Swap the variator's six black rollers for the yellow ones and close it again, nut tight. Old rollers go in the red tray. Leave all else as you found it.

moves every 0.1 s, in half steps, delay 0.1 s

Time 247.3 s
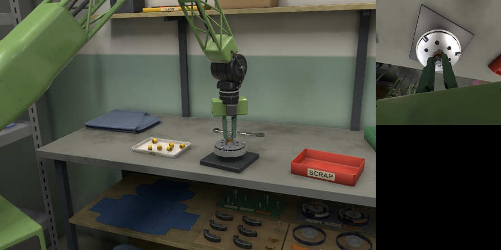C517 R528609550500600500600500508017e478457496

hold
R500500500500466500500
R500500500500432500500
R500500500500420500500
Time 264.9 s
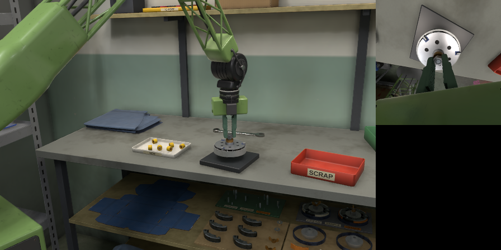C517 R528609550500600500600500508017e478457496

R500500500500430500500
R500500500500420500500
R500500500500420500500
R500500500500420500500
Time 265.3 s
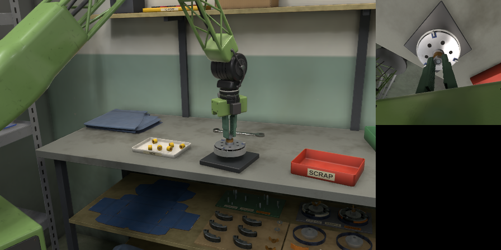C517 R528608550500600500579500561017e478457496

R500500500500420500500
R500498500500420500500
R500498500500420500500
R500498500500420500500
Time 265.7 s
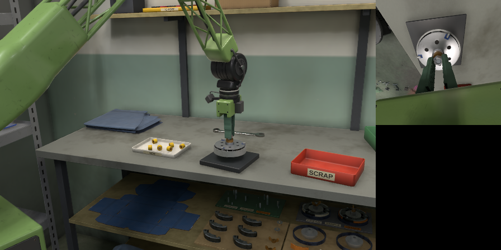C517 R528608550500600500530500595017e478457496

R500498500500420500500
R500498500500420500500
R500498500500420500500
R500498500500418500500
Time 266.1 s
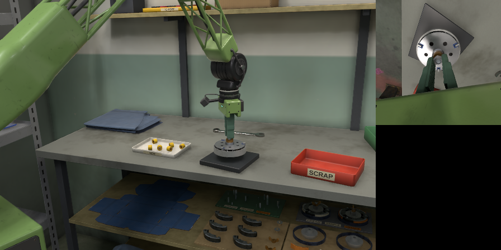C517 R528608550500600500469500595017e478456496

R500498502500418500500
R500498502500420500500
R500498502500420500500
R500498500500420500500
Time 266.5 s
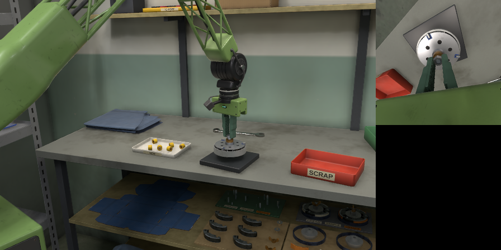C517 R528608550500600500419500559017e477456496

R500498502500420500500
R500496502500420500500
R500496502500420500500
R500496502500420500500
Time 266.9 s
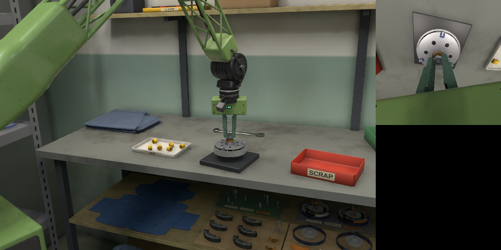C517 R528608550500600500400500502017e477456496

R500496502500420500500
R500496502500418500500
R500496502500418500500
R500496502500420500500
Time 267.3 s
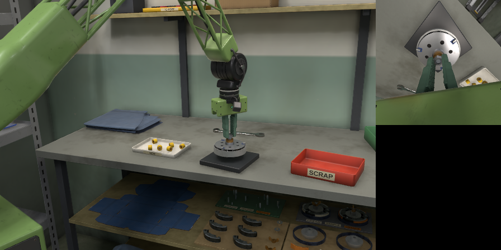C517 R528608550500600500418500443017e477456496

R498496501500420500500
R498496501500420500500
R498496501500420500500
R498496501500420500500
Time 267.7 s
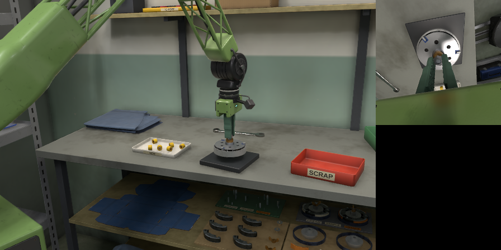C517 R528608550500600500466500406017e477456496

R498496501500420502500
R498496501500420502500
R498496501500418500500
R498494500500418500500
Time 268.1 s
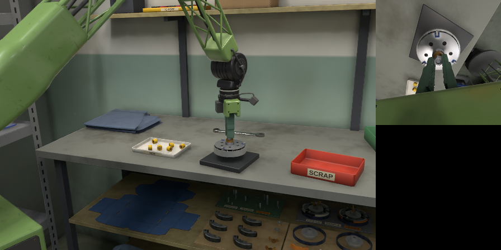C517 R528608550500600500527500404017e477456496

R498494500500430500500
R498494500500462500500
hold
hold
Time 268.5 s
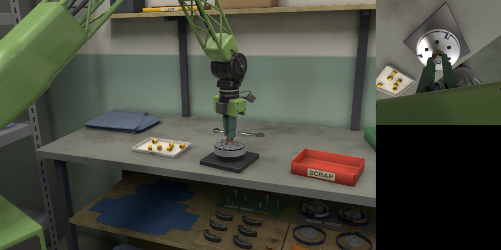C517 R528608550500600500557500418017e477456496

R498494501500500500510
R498494500500500500508
hold
R500502500
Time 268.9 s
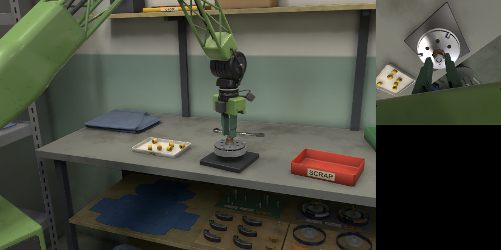C517 R528607550500600500557500418025e477456496

hold
R500500500500526500500
R500500500500558500500
R500500500500576500500
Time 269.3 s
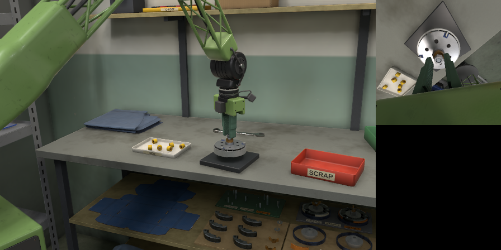C517 R528607550500600500538500408025e477456496

R500502500500580500500
R500502500500580500500
R500500500500580500500
R500500500500580500500
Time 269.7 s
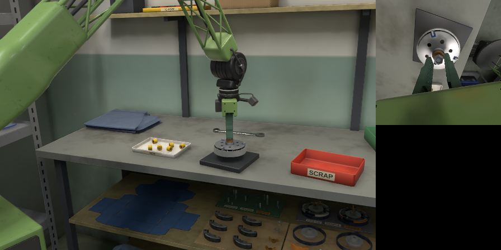C517 R528608550500600500478500403025e477456496

R500500500500580500500
R500500500500580500500
R500500500500580500500
R500500500500582500500
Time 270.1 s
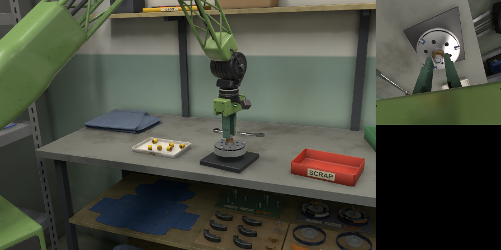C517 R528608550500600500425500433025e477456496

R500500500500582500500
R500500500500580500500
R500500500500580500500
R500500500500580500500
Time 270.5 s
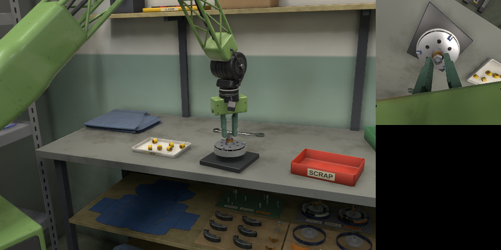C517 R528608550500600500401500490025e477456496

R500500500500580500500
R500500500500580500500
R500502500500580500500
R500500500500580500500
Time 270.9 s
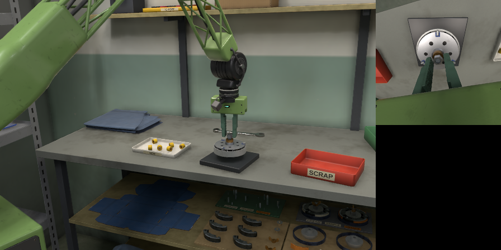C517 R528608550500600500413500549025e477456496

R500500500500580500500
R500500500500580500500
R500500500500580500500
R500500500500580500500
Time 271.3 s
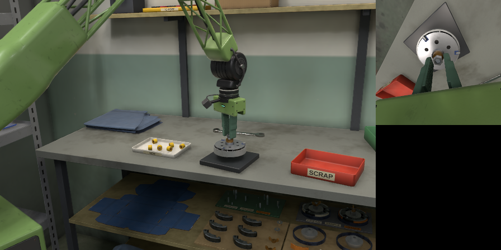C517 R528608550500600500458500591025e477456496

R500500500500580500500
R500502500500580500500
R500502500500580500500
R500500500500580498500
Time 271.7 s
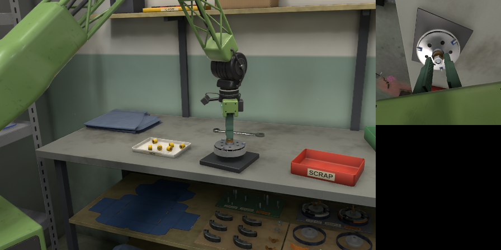C517 R528608550500600500518500598025e477456496

R500500500500582498500
R500500500500582500500
R500500500500580500500
R500500500500580500500
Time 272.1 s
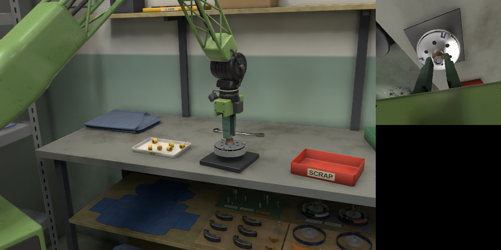C517 R528608550500600500572500569025e477456496

R500500500500580500500
R502500500500580500500
R500500500500576500500
R500500500500550500500
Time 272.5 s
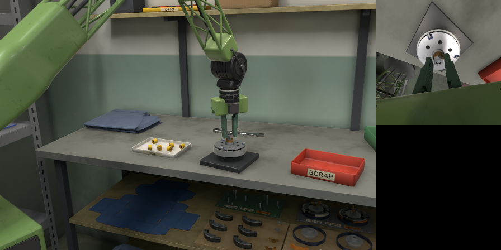C517 R528608550500600500599500516025e477456496

hold
hold
R498500500500500500475
hold
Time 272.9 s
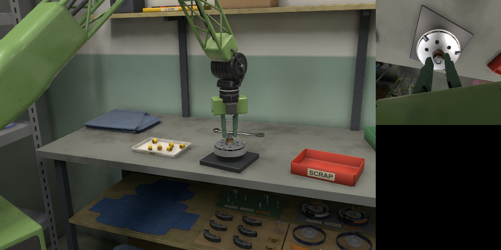C517 R528608550500600500600500508024e477456496

R500500500
hold
hold
hold
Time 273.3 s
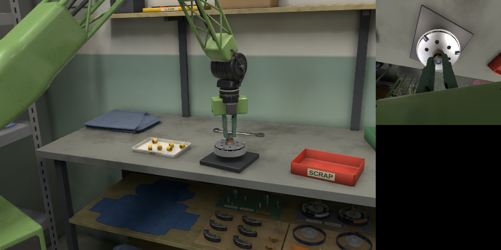C517 R528608550500600500600500508017e477456496

hold
hold
R500500500500464500500
R500500500500430500500
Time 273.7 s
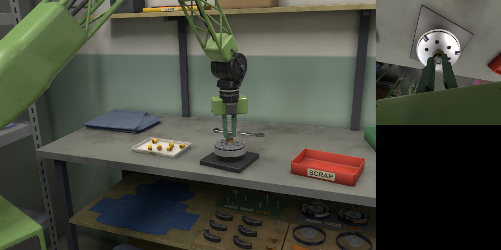C517 R528608550500600500598500519017e477456496

R500500500500420500500
R500498500500420500500
R500498500500420500500
R500498500500420500500
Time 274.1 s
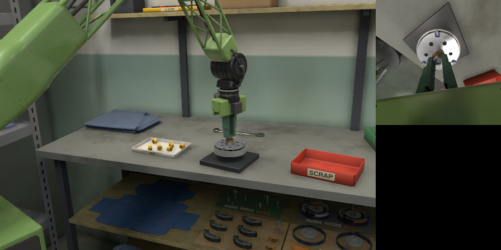C517 R528608550500600500569500572017e477456496

R500498500500420500500
R500498500500420500500
R500498500500420500500
R500498500500420500500
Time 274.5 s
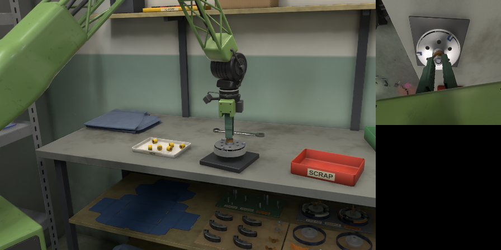C517 R528608550500600500515500599017e477456496

R500498500500420500500
R500498500500420500500
R500498500500420500500
R500498502500418500500
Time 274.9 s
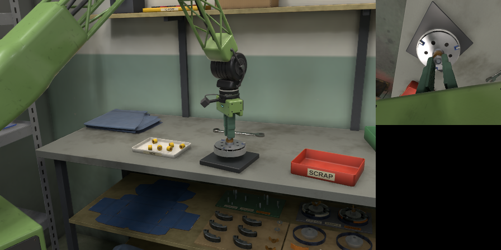C517 R528608550500600500455500589017e477456496

R500500500500418500500
R500500500500420500500
R500498500500420500500
R500498500500420500500
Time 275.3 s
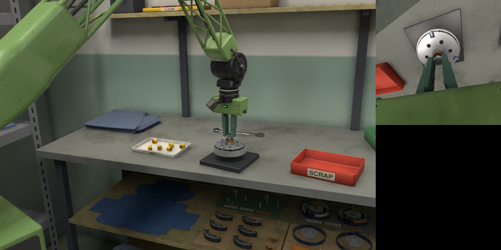C517 R528608550500600500411500546017e477456496

R500500500500420500500
R500500500500420500500
R500500500500420500500
R500500500500420500500
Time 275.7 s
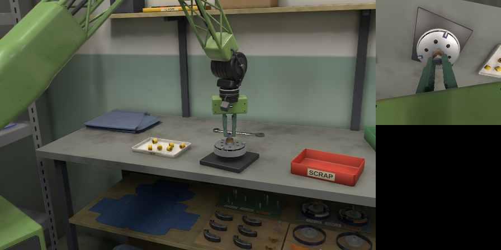C517 R528608550500600500401500486017e477456496

R500500500500420500500
R500500500500420500500
R500500500500420500500
R500500500500420500500
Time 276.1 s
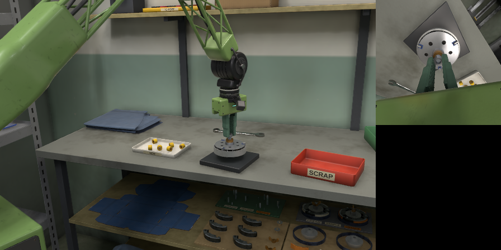C517 R528608550500600500427500431017e477456496

R500498500500420500500
R500498500500420500500
R500500500500418500500
R500500500500418500500
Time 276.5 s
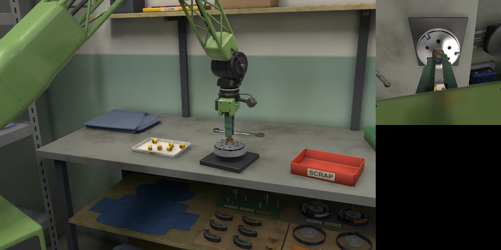C517 R528607550500600500481500402017e477456496

R500500500500420500500
R500500500500420500500
R500500500500420500500
R500498500500430500500
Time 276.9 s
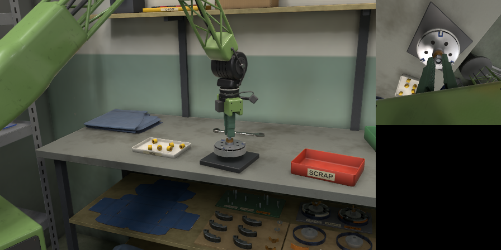C517 R528607550500600500542500409017e477456496

R500498500500462500500
R500500500500488500500
hold
hold
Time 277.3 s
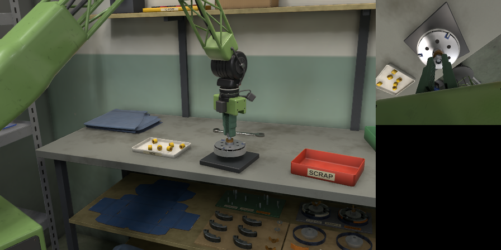C517 R528607550500600500557500418017e477456496

R500486500
R495474503
R481478512
R464494522
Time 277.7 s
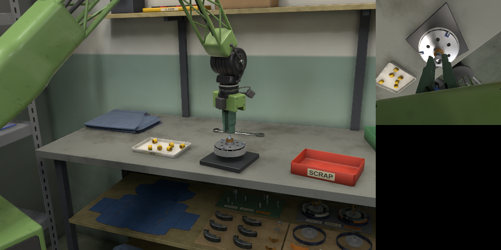C517 R526603551500600500557500418017e475454495

R446518534
R434536541
R428550546
R429554542
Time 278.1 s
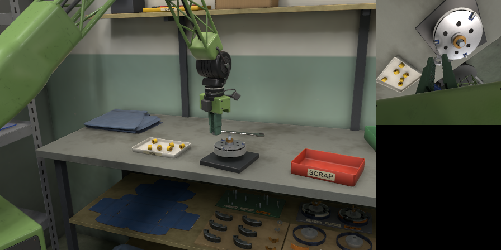C517 R513610560500600499557500418017e468456504

R437560537
R448566532
R468566519
R490562506
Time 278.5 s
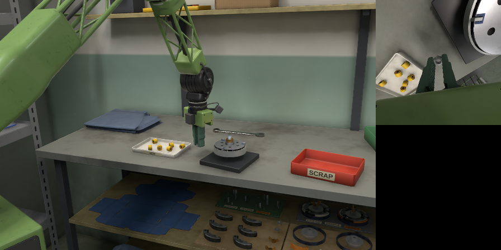C517 R501625566500600499557499418017e465465514

R500542500
R500524500
R498508500
hold
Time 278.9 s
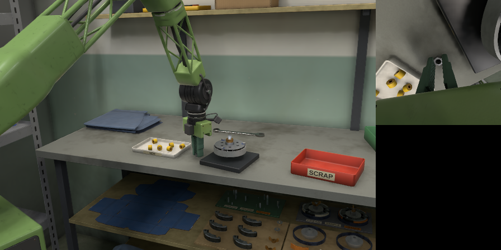C517 R501631566500600500557500418017e467469516

hold
R500502500500500500510
R500502500500500500508
R500502500
hold
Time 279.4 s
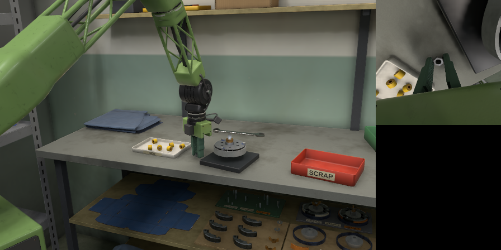C517 R501631566500600500557500418025e467469516

R500492500
R500476500
R505452497500502500500
R512430493500508500500
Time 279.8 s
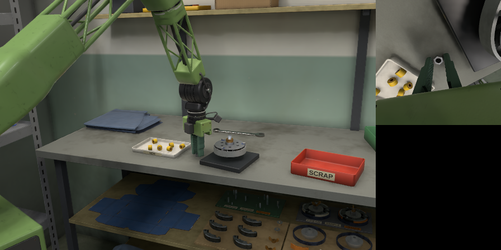C517 R501627566500600500557500418025e466465514

R532422481500516500500
R556426467500526500500
R573436457500534500514
R576440453500536500500
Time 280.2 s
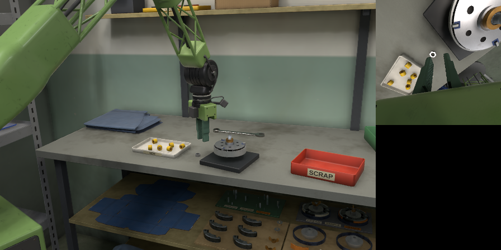C517 R511611561500600500544500410025e468456503

R573450455500536500500
R569466458500534500500
R551488470500524500500
R527514484500512500500
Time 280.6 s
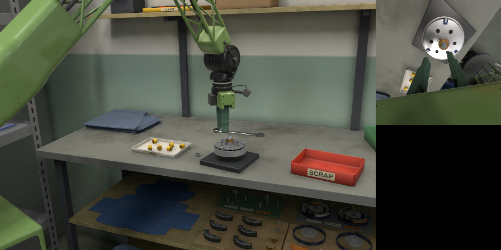C517 R526601551500600500519500402039e475452494

R510522494
hold
hold
R498500501
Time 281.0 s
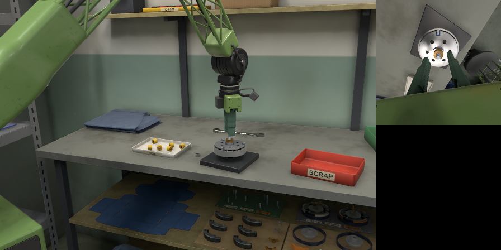C517 R528604550500600500516500401039e476454494

hold
R500500500
hold
hold
hold
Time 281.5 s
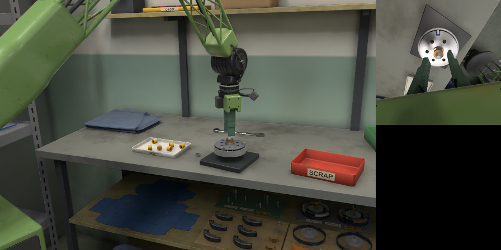C517 R528604550500600500516500401039e476454495

R500510500
R500520500
R500530500
R500534500
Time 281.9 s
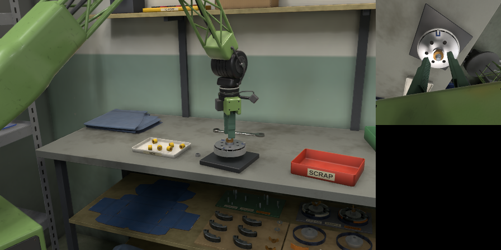C517 R528608550500600500516500401039e478456496

R500532500
R500524500
R500512500
hold
